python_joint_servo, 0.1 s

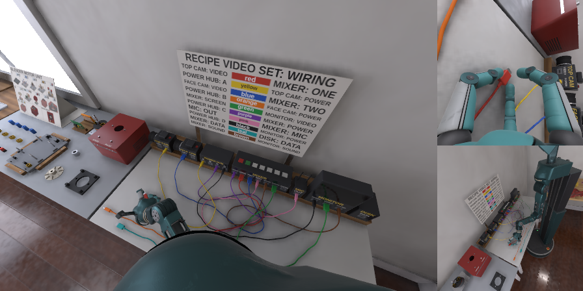R joints -20 -4 112 34 -74 45, 486 202 27, 81 25 -53, 51 -75 42, 29, tips 0 -23 153, 20 11 152, -20 11 152. Torso joints 693. Base. Head -18 50. Camera 104 -23 734, 61 -20 -76, -30 -95 0
arm.servo_j([-0.345, -0.074, 1.949, 0.591, -1.289, 0.788])
arm.gripper.move(0.029)
arm.move_thumb(0.000, -0.023, 0.153)
arm.move_index(0.020, 0.011, 0.152)
arm.move_middle(-0.020, 0.011, 0.152)
torso.move(0.693)
base.move(0.000, 0.000, 0.000)
head.move(-0.308, 0.869)

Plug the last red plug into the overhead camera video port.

arm.servo_j([-0.345, -0.071, 1.917, 0.598, -1.264, 0.769])
arm.move_thumb(0.000, -0.023, 0.152)
arm.move_index(0.020, 0.011, 0.153)
